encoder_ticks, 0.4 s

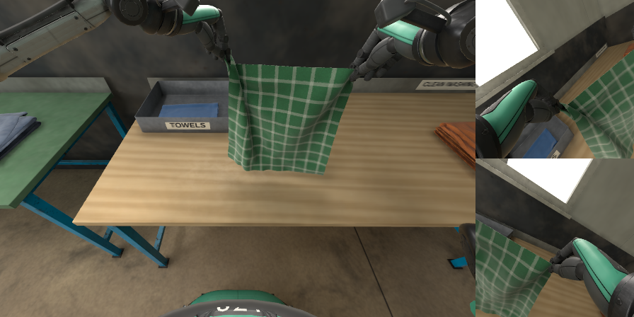R joints 38 40 -5 134 31 -96 41, 488 -242 405, 44 9 -89, 89 -17 42, 0, tips 16 45 125, 23 52 126, 8 51 126, -13 47 121, -28 49 110. L joints 91 46 -72 102 71 -46 31, 578 34 406, 28 -36 -89, -77 47 -44, 0, tips 15 -48 123, 23 -52 126, 6 -49 125, -13 -47 122, -27 -49 109. Torso joints 315. Base. Head 0 45. Camera 106 0 570, 67 0 -74, 0 -100 0
2481,2508,1990,3573,2398,951,2511,0,16,45,125,23,52,126,8,51,126,-13,47,121,-28,49,110,3081,2567,1234,3205,2860,1524,2402,0,15,-48,123,23,-52,126,6,-49,125,-13,-47,122,-27,-49,109,315,0,0,2048,2049,2557

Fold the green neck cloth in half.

2466,2514,2022,3538,2454,1011,2441,0,21,85,103,18,27,114,5,38,119,-13,47,121,-28,50,110,3061,2595,1258,3217,2986,1548,2231,0,20,-82,103,19,-28,115,5,-39,120,-13,-46,122,-28,-50,110,315,0,0,2048,2048,2557
